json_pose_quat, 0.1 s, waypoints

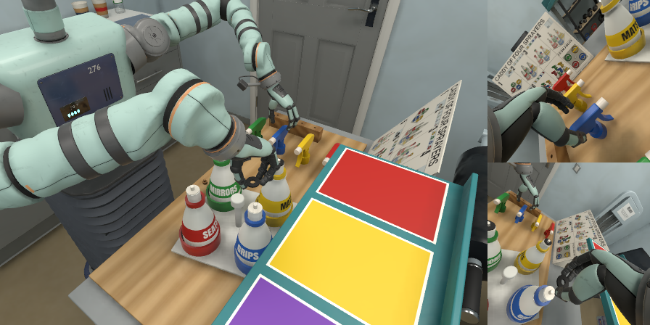R 594 -4 253, -1 0 -100, 49 87 0, 20, tips 13 23 104, 20 56 105, 5 55 105. L 455 360 121, 0 0 -100, -100 0 0, 45, tips 12 -11 105, 20 -68 106, 6 -68 105. Base. Camera 792 -306 607, -44 61 -66, 82 57 -2
{"right": {"position": [0.594, -0.004, 0.253], "rotation": [0.005, -0.253, -0.967, -0.001], "gripper": 0.020, "thumb": [0.013, 0.023, 0.104], "index": [0.020, 0.056, 0.105], "middle": [0.005, 0.055, 0.105]}, "left": {"position": [0.455, 0.360, 0.121], "rotation": [0.001, 0.708, -0.706, -0.001], "gripper": 0.045, "thumb": [0.012, -0.011, 0.105], "index": [0.020, -0.068, 0.106], "middle": [0.006, -0.068, 0.105]}, "base": [0.000, 0.000, 0.000]}

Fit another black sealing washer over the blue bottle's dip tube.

{"right": {"position": [0.599, -0.007, 0.242], "rotation": [0.000, -0.255, -0.967, -0.001], "gripper": 0.017, "thumb": [0.013, 0.026, 0.105], "index": [0.020, 0.055, 0.106], "middle": [0.005, 0.054, 0.106]}, "left": {"position": [0.454, 0.360, 0.120], "gripper": 0.044, "index": [0.020, -0.067, 0.106], "middle": [0.006, -0.067, 0.105]}}
